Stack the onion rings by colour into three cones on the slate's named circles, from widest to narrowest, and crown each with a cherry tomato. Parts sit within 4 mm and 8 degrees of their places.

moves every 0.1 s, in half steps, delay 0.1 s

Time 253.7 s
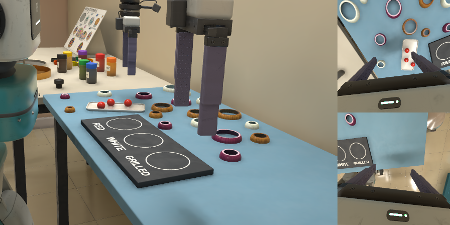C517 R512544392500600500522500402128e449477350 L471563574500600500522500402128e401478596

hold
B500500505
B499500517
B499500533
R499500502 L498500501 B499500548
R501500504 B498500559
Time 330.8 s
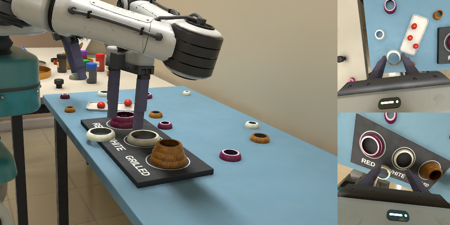C517 R478576478495600495567500426093e512521416 L432568565521597514553501415057e357512599

R451506504492486508500e501502544
R475506502497492505500e499506520
R490502499
hold
hold
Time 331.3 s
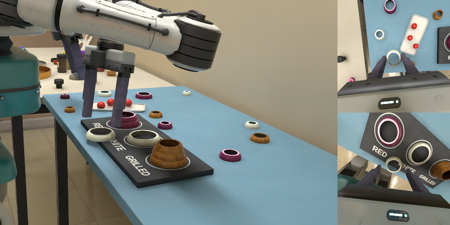C517 R463577479490599487578500437093e512520427 L432568565521597514553501415057e357512599

R502502501500500500492
R502504501
R500508500
R499510502499500502500
R499512502
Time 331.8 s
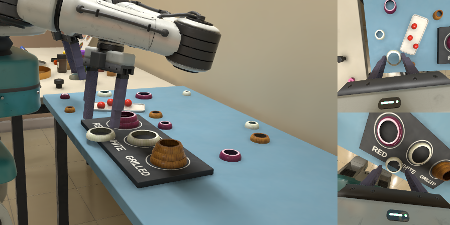C517 R463578479490599487578500437085e512521427 L432568565521597514553501415057e357512599

R500512500
R500512500
R502512501
R500510500
R500510500
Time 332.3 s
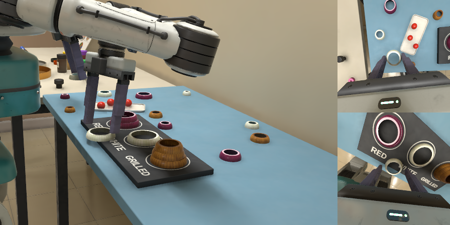C517 R463581480489598487578500437085e512523426 L432568565521597514553501415057e357512599

R500512500
R500512500
R500510500
R500510500
R500510500
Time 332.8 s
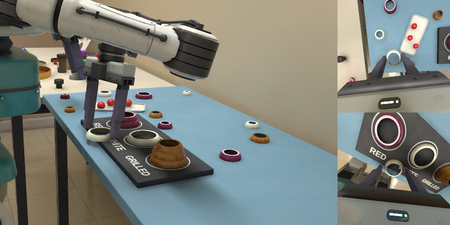C517 R463584480489598487578500437085e511524426 L432568565521597514553501415057e357512599

R500508500
R500504500
hold
hold
R500500500500500500480
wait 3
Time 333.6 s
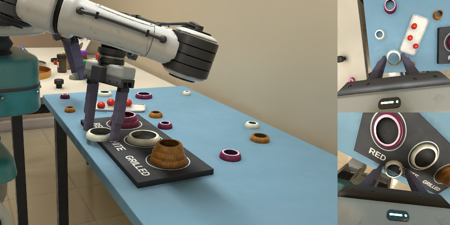C517 R463585480489598487578500437085e511525426 L432568565521597514553501415057e357512599

hold
hold
R500494500
R500480500
R506466500
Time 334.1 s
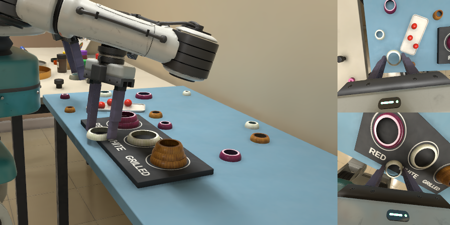C517 R463584480489598487578500437066e511525426 L432568565521597514553501415057e357512599

R519462499
R538466496
R566474493
R585486491
R591502493
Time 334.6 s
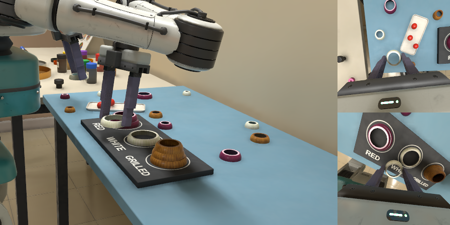C517 R472576479489599487578500437066e513519421 L432568565521597514553500415057e357512599

R578514494
R553522493
R530520496
hold
R502502501
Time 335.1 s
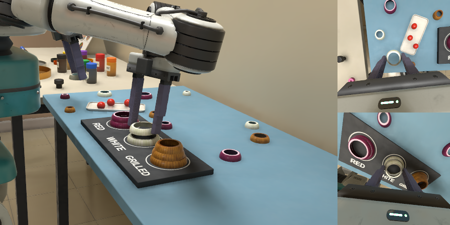C517 R490579477488598487578501437066e512519413 L432568565521597514553501415057e357512599

hold
hold
R499502502
R499506502
R498510501
R500510500
